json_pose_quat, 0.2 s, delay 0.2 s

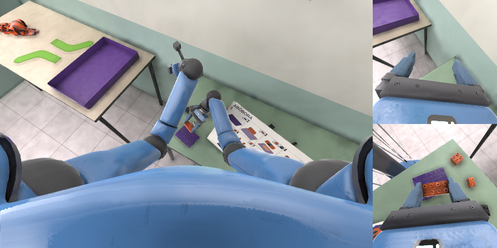R 442 -16 87, -39 54 -74, 81 58 0, 62. L 647 39 343, 72 27 -64, 35 -94 0, 94. Base. Camera 90 0 891, 41 0 -91, 0 -100 0
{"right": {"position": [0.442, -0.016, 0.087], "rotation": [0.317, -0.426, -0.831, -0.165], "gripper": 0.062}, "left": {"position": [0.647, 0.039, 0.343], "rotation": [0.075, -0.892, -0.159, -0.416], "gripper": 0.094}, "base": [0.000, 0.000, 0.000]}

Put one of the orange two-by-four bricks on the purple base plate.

{"right": {"position": [0.407, -0.005, 0.050], "rotation": [0.348, -0.345, -0.860, -0.141], "gripper": 0.052}}
